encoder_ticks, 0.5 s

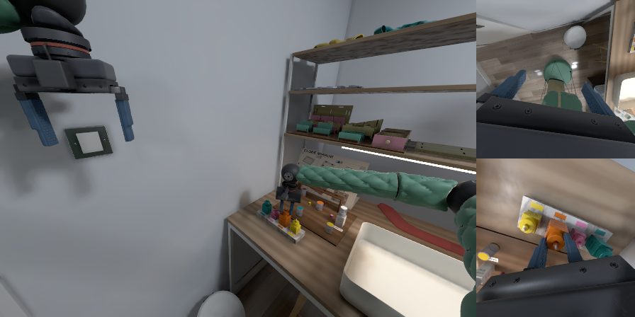R joints 91 69 -98 111 88 -83 -106, 703 -431 106, 0 1 -100, 53 85 1, 32. L joints 130 48 -86 120 -49 104 -101, 498 153 563, 0 0 -100, 0 -100 0, 110. Torso joints 608. Base. Camera 150 -27 627, 90 -26 -35, -27 -96 0
3085,2831,936,3305,3049,1102,841,32,3528,2592,1071,3418,1491,3230,897,110,608,0,0,2048

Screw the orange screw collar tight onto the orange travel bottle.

3077,2830,945,3306,3043,1097,1532,26,3528,2592,1072,3418,1491,3230,897,110,608,0,0,2048
